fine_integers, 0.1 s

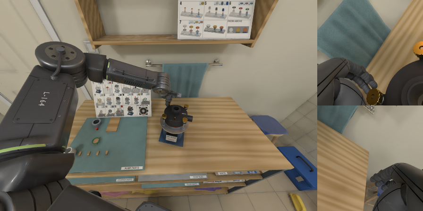R 419 -385 383, 0 0 -100, 100 0 0, 81, tips 13 -10 103, 18 89 104, 3 90 105, -11 90 102, -24 88 86. L 585 115 225, 0 0 -100, -100 3 0, 25, tips 13 -20 104, 20 -58 105, 5 -58 105, -9 -35 53, -19 -34 47. Base. Head 18 42. Camera 133 25 617, 71 23 -67, 31 -95 0
41884,-38462,38261,-22186,-22209,9,8060,1253,-1035,10329,1775,8899,10427,330,8962,10528,-1055,8990,10218,-2366,8784,8576,58537,11500,22541,-21819,22547,-16,2493,1264,-2038,10436,2032,-5812,10509,545,-5770,10516,-859,-3471,5331,-1853,-3387,4737,0,0,0,3131,7314

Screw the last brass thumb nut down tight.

41887,-38478,38259,-22182,-22203,-2,8060,1252,-1034,10330,1776,8898,10428,330,8961,10529,-1056,8989,10218,-2366,8784,8577,58553,11493,22538,-21803,22532,21,2251,1264,-2338,10436,2030,-5606,10507,545,-5470,10516,-859,-3371,5531,-1753,-3287,5037,0,3,-1,3128,7315
